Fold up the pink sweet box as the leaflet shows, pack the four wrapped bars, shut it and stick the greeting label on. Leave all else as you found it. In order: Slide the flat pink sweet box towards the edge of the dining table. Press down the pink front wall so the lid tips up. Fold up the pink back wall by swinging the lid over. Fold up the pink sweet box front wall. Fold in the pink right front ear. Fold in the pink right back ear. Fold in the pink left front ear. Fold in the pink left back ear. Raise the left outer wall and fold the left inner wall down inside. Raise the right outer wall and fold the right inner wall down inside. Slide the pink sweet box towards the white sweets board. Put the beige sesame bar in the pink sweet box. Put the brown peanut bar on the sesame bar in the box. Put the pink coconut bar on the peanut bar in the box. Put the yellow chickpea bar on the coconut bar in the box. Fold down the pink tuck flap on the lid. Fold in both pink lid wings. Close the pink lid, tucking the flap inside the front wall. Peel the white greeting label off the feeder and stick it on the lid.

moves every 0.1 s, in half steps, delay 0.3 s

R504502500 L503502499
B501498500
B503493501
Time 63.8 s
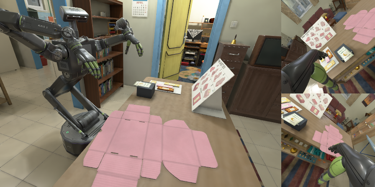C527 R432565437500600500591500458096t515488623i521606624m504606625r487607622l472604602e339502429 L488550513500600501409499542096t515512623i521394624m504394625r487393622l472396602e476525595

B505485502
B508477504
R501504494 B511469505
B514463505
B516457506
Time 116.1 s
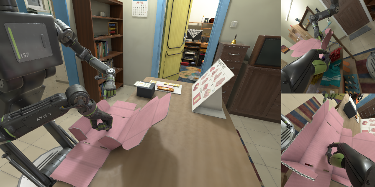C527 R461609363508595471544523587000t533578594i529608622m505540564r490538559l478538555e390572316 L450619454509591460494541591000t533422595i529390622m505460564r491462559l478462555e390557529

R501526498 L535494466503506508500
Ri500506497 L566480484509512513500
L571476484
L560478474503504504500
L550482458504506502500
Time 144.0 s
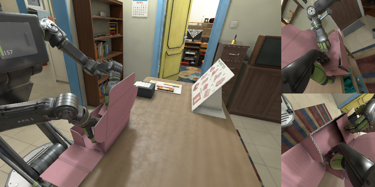C527 R461610354527592473523521595015t525555618i520565625m503604625r488607621l472604602e376564326 L465599405507598483502517598058t515489624i521418625m504413625r487417622l472421609e418572488

R500528496 L505506494506512501500t500495500i500506500m500504500r500501500l500502500
L504508496506514501500t500495500i500506500m500504500r500501500l500503500
L505508494504514500500i500506500m500504500l500504500
L507512495504512500500t500496499i500506499m500504499l500504500
L506516496505510498500t500495499i500506500m500504500r500501500l500504500
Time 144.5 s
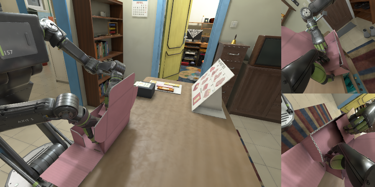C527 R461610354527592473523521595015t525555618i520565625m503604625r488607621l472604602e376564325 L465599404504599488515511598048t515482624i521421625m504416625r487418622l472420609e422569485

L506518496505510498500
L506520496505510498500i500505500m500502500
L507518495505508498500t500495500i500505500m500502500r500501500l500502500
L507520495504508497500m500502500
L507520495504510497500t500494499i500503500m500502500l500502500
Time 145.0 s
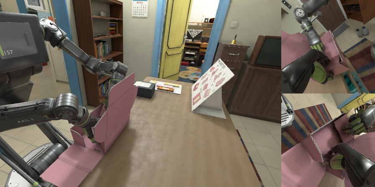C527 R461610354527592473523521595015t525555618i520565625m503604625r488607621l472604602e376564326 L466601403505600492526507596040t515479624i521426626m504422625r487420622l472426609e424567481

L507520495505510498500t500491498i500504499m500503499r500501500l500503500
L506520496507506499500i500505499
L506520496508504497500t500491499m500503500r500502500
L506520496509504496500
L505520498511504496500t500495499i500501500
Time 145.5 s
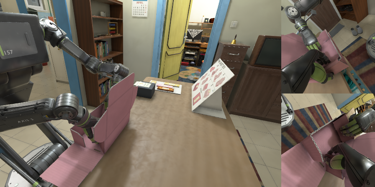C527 R461610354527592473523521595015t525555618i520565625m503604625r488607621l472604602e376564326 L467604403506600495533503594035t515477624i521429625m504425625r487420622l472428609e426566478

L505522498511502496500t500498499m500499500r500501500
L507522499511502496500t501500500i501500500
L506522501513504497500t500501500m500498500
R500526496 L507520504513504497500t500502500i500500501
hold
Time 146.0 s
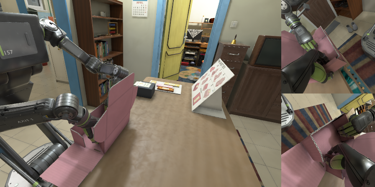C527 R461610354527592473523520595015t525555618i520565625m503604625r488607621l472604602e376564326 L467609403510599504537492593030t515475623i521431625m504427625r487422622l472430609e427565476

L506508501t500504501i500497500m500501501r500504500l501495500
L506508501502500501500i500496500
Li500496500
Lt500501500i500496500m500501500l500498500
Lt500495500i500498500m500506500r500505500l500504500
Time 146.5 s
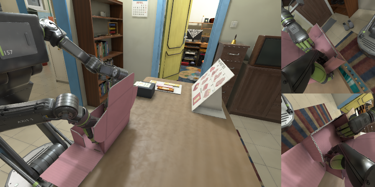C527 R461610354527592473523521595015t525555618i520565625m502604625r488607621l472604602e376564325 L467611404511599511538486591035t515478624i521429625m504426625r487425622l472427609e428564474

L507508499i500499500r500505500
L509506500t500495500i500499500m500501499r500505500
Lt500496500m500499499r500505500l500505500
L510506503t500496500r500505500
L511506501499498497500t500496500r500500499l500505500
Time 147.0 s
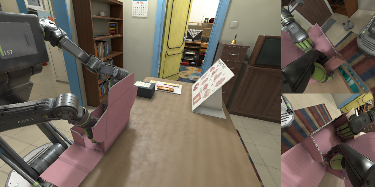C527 R461610354527592473523521595015t525555618i520565625m502604625r488607621l472604602e376564325 L468611404511599511539486591032t515476624i521428625m504429626r487430622l473428609e428564473

Lt500496500i500499501r500500499l500505500
L508506502t500496500l500505500
L510506503500500500500t499499500l500506500
L510506503497500501500t500490497i499506499m500504499l500494500
Lt502478491i499513497m500507498r500503499
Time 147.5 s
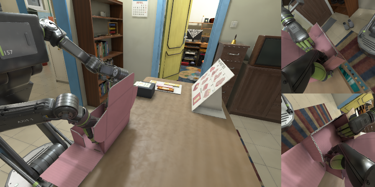C527 R461610354527592473523521595015t525555618i520565625m502604625r488607621l472604602e376564325 L468611404512599511538486591028t516470625i521427625m504428625r487431622l473435609e428564473

L508504502495498502500t504469486i499518495m500510497r501505499l500494499
L506502501495500502500t503472487m500509497
L505500498495500502500t503475489m501508498r500505499l500502500
L503498495495500502500t503478490i500511497m501507499
L502496492495500502500i500510497m500504499
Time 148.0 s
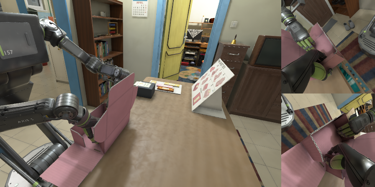C527 R461610354527592473523521595015t525555618i520565625m503604625r488607621l472604602e376564325 L469611406511599508538488592013t516461622i521433624m504433624r488434621l473431609e428564475

L502496492495500502500t502479490m500505499l500502500
Li500511497r500502500
Lt502478489m500506498l500502500
Li500512496
L502496492499502502500t502477489i499512496m500507497r501502500l500502500
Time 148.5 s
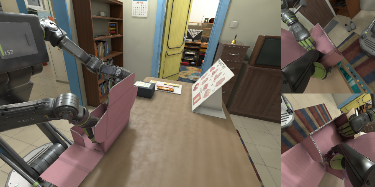C527 R461610354527592473523521595014t525555618i520565625m503604625r488607621l472604602e376564325 L470611407510599505538492592004t516457621i521437623m504437624r487437620l473434609e427564476

Lr501503499
Ll500502500
L503498490m500507497r500503499
L503504490m500508497l500502500
L503512490
L502518492m501507497
L502522492
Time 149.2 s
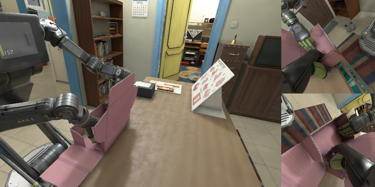C527 R461610354527592473523521595015t525555618i520565625m503604625r488607621l472604602e376564325 L470611407509599505539492592004t516457622i520438624m504438624r488438621l473438609e427564476

hold
R500528496 L502522492
Lt503474487i500512496m500505499
hold
hold
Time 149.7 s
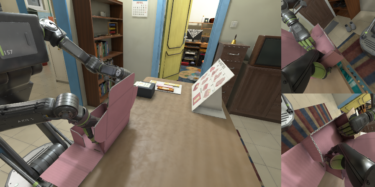C527 R461610354527592473523521595015t525555618i520565625m503604625r488607621l472604602e376564326 L470611406510599504539493592003t516457622i520439624m504439623r488439620l473439609e427564476

L504508496t501486494i500506498m500503499r500501500
L501508494t499500500i499500500m500500499r500501500
L501504494t500502500i500498500m500498499r500498500l500498500
L501492494499500502500t500503500i500497500m500497500r500496500l500496500
L505458491493498505500i500497500
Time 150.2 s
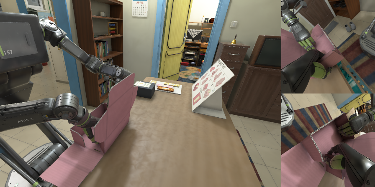C527 R461610354527592473523521595015t525555618i520565625m503604625r488607621l472604602e376564326 L470611406509599504539493592004t516458622i521438624m504438624r488439621l473439609e427564476

L508424488488496510500i500499500m500501500r500499500
L508414493492496507500t500497499i500504500m500502500r500501500
L508424497
L517454506501500507500t500495498
L524484514504500511500t500500499i500501500l500498500
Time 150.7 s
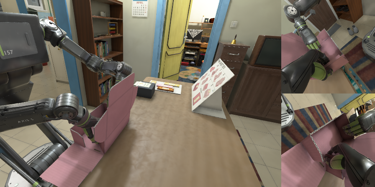C527 R461610354527592473523521595015t525555618i520565625m503604625r488607621l472604602e376564325 L470603405506600500537498593014t516465624i521435624m504436623r488435621l473435609e429563476

L521510511503500508500t500507501i500498501m500498501r500499500l500497500
L512518504t499509502i500496501r500498501
L505516498t499508502i500496501m500497502
L505508498502500501500m500498501r500498501
hold
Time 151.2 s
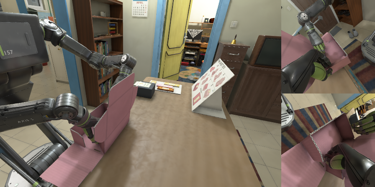C527 R461610354527592473523521595015t525555618i520565625m503604625r488607621l472604602e376564325 L472592407500600500537500593010t516463622i521439624m504438624r488436621l473433609e432557475

hold
L505506498i500499500
hold
L507506499
L508508497
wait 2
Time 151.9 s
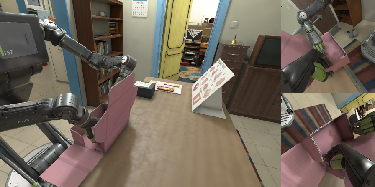C527 R461610354527592473523521595015t525555618i520565625m503604625r488607621l472604602e376564325 L473593407500600500537500593022t515471624i521434625m504435625r488434622l473432609e432557475

hold
L507508499
L507514499
L504516500i500501501
L506518501
L506520501i500501500m500499501
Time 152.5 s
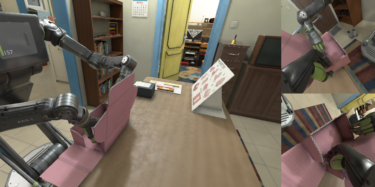C527 R461610354527592473523521595015t525555618i520565625m503604625r488607621l472604602e376564325 L473594407500600500537500593022t515471624i521434625m504434625r488434622l473432609e432557475

L506518501
L505516503i500503499
L505516503m500502500
L505516503
Li500503499m499503500r500501499
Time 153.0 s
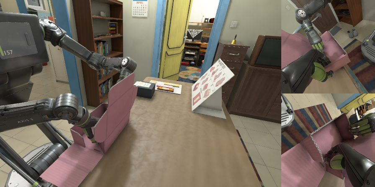C527 R461610354527592473523521595015t525555618i520566625m503604625r488607621l472604602e376564325 L473596407500600500537500593023t515471624i521433626m504433626r488433622l473432609e432558474

Li500504499
Lr499502499
hold
L508510502i500504499m501503499
L508516502
L507520504r501501500
L507522504m500503499
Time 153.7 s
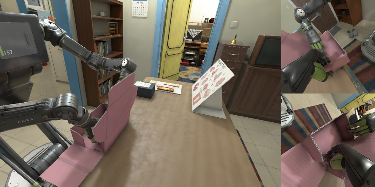C527 R461610354527592473523521595015t525555618i520566625m502604625r488607621l472604602e376564325 L473597407500600500537500593023t515471624i521434626m503433626r487433621l473432609e432559474

L507522504i500504499
L507524504m500503498
L507524504r500501501
L506522505i499504499
L506520505
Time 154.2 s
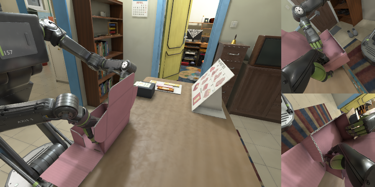C527 R461610354527592473523521595015t525555618i520566625m502604625r488607621l472604602e376564325 L473600406500600500537500593022t515471624i521434625m504434626r488434621l473432609e431559474

hold
Lm501503500r500501499
hold
Li500504500
L509512505
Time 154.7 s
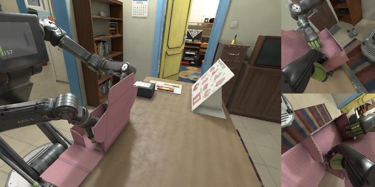C527 R461610354527592473523521595015t525555618i520566625m502604625r488607621l472604602e376564325 L473603406500600500537500593022t515471624i521435625m504434625r488434622l473432609e431560473

L509516505
L509520505
L507524504m499503499
L507524504
L506524505i500504499
L508524506
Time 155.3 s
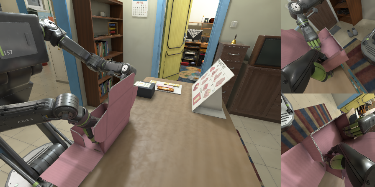C527 R461610354527592473523521595015t525555618i520566625m502604625r488607621l472604602e376564325 L473605406500600500537501593022t515471624i521435626m505434625r488434621l473432609e430560473

L509524505
L509520505i501503498m500502500
hold
L506512505
hold
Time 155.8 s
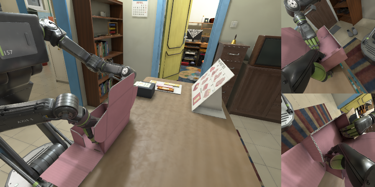C527 R461610354527592473523521595015t525555618i520566625m502605625r488607621l472604602e376564325 L473608406500600500537500593021t515471624i521435626m504435625r488434621l473432609e430561472

Li499504500
L507508504m501503499
L504508500r499500500
L505492498r499500500
L504458500m500502499r500499500
L506428501i500503499r501500500
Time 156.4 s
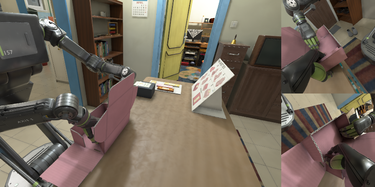C527 R461610354527592473523521595015t525555618i520566625m502604625r488607621l472604602e376564325 L473609406500600500537500593022t515471624i521435625m504434625r488434621l473432609e430561472

L506420501i500502499
L508432506
L512460517
L511488519i500499500m500499500
L508512511t500501500i500498501m500498501
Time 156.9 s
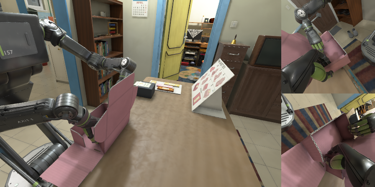C527 R461610354527592473523521595015t525555618i520566625m503604625r488607621l472604602e376564325 L473594406500600500537500593021t515471624i521436625m504435625r488434621l473432609e432558474

L506518501i500497501
hold
L505506498
hold
hold
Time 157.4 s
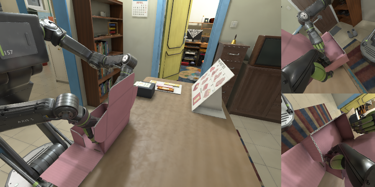C527 R461610354527592473523521595015t525555618i520565625m503604625r488607621l472604602e376564325 L473592410500600500537500593022t515472624i521435625m504435625r488434621l473432609e432557476

L504504493
L503504490
hold
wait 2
L505508498
L505514498
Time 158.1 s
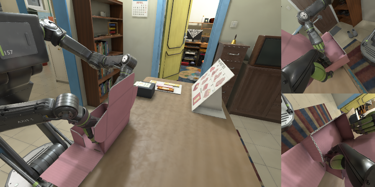C527 R461610354527592473523521595015t525555618i520565625m503604625r488607621l472604602e376564325 L473593409500600500537500593023t515472624i521434625m504435625r488434621l473432609e432557476

L505518498
L504522500
L504524500
L506524501i500498501m500499500
hold
L505524503i500496502m500498501
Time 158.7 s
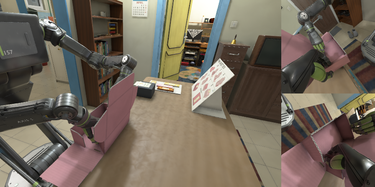C527 R461610354527592473523521595015t525555618i520565625m502605625r488607621l472604602e376564326 L473593408500600499537501593021t515472624i521436625m504435625r488434621l473432609e432558475

Lm499497501
Li500495502
Li500494502
L507526504m500498501
R500524496t499509495i500490498m501502501 L507520504t500512500i500481501m500485500r500489500l499488500
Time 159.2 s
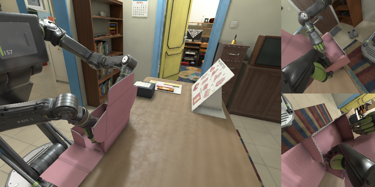C527 R461610354527592473523521595015t525555618i520565625m502605625r488607621l472604602e376564326 L473593408499600499537502593021t515472624i521437625m504435625r488434621l473432609e432558475

R499516497495500506500t501500500i500499500m500499500 L505512503t500523500i500465499m500475500r500478500l499477499
R499510497497500505500t500498500i500502500m500502500 L504504500t500530500i499454496m501465499r500476501l498473496
R499502497498500504500t499496500i500504499m500503500 L504492497500500500500i499465496m501478499r500483500l500482496
R499480497t496479503i500516499m501504500 L503484499i500494499m500491499r500487499
R501448498t492451506i501530499m503502501 Li501509502m500501500r500492499
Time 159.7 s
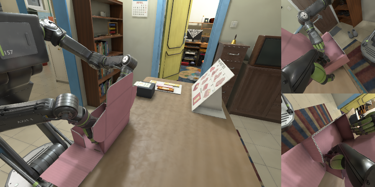C527 R461610354527592473523521595016t526555619i520566626m502604625r488607621l472604602e376564325 L473593409499600499537501593046t515483625i521424626m504421626r488423622l472419610e432557475

R492420494503506504500t492451505i501524500m502500501 L498502495i501510503l500499500
R469412486510518512500t494467502i501512500 L493508487500500496500
R453410478514526516500t496487499m500499500 L486510479499500493500
R446410477515528519500i500499500 L484510478499500493500
R458432481512520515500 L488508483498500495500
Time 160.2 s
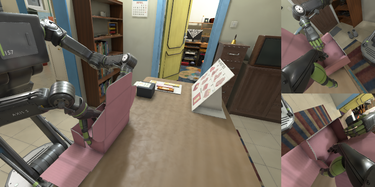C527 R459600353525593474524520595073t519512626i521594625m504608625r488607621l472604602e376562322 L473591408499600499537501593089t514505624i521400625m504401625r488402621l472401605e432557476

R482468491505510507500t499499500 L498504490499500497500
L504504497
Rm500498500
Rm500495500r500497500l500498501
Rm500492500r500494500l500496502
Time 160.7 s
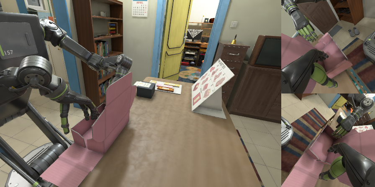C527 R448581349509598480540515591086t515499625i521595625m504607625r488607621l472604602e373557315 L469592404505600499537499593088t514505624i521401626m504401625r488401621l472402606e431560476

Rm500491500r500493500l500495503
R502504501r500492500l500496502 L502502501
Rl500496502
hold
Rm500499500
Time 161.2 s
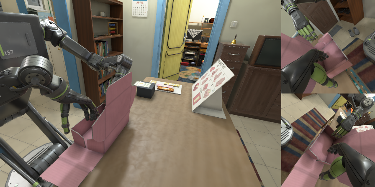C527 R448581349509598480540515591082t515499625i521595625m504597625r488600621l472600605e373557315 L470592404505600499537499593088t514505624i521401626m504401625r488401621l472402606e431560476

hold
R498504495504504502500 L503506499
R473508464516522508500 L502512496
R443512431529544513500 L502518492
R427516414535554515500 L499522488
R425518417537556516500 L499524488
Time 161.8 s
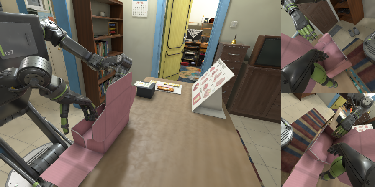C527 R447581349509598481541514590081t515499625i521595625m504595625r488596621l472596606e372557315 L469592404505600499537499593088t514505624i521401626m504401625r488401621l472402606e430560476

R425528431540562518500 L503530490504500500500
R422542442543566517500 L505536489509500500500
R420548450545566518500 L505538487509500500500
R421548453545568518500 L503538486511500501500
R424546455545568518500 L503538486511500501500
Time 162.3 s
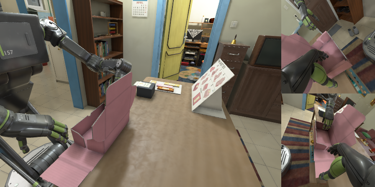C527 R428585331493599513578498563081t515499625i521595625m504595625r488596621l472596606e346561305 L469598402505600500537498593088t514505624i521401626m504401625r488401621l472402606e430561474

R431548458543566517500e381506536 L505538489509498500500
R455568477538566508500 L505532494
R480592495532566498500 L505522498502500501500
R496604504530564493500 L504518500
R501602507526560493500 L504518500t501500500
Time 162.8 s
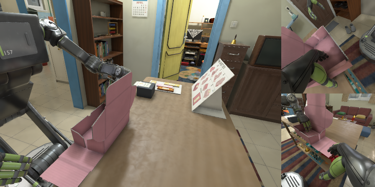C527 R406597319503582558600499496081t515499625i521595625m504595625r488596621l472596606e313562308 L469608399504599510536489593088t514505624i521401626m504401625r488401621l472402606e430561468

R516580513515538497500 L503514499
R529552517
R528528512 L504508500m500500501
Lt500499500
R504504502500500500500
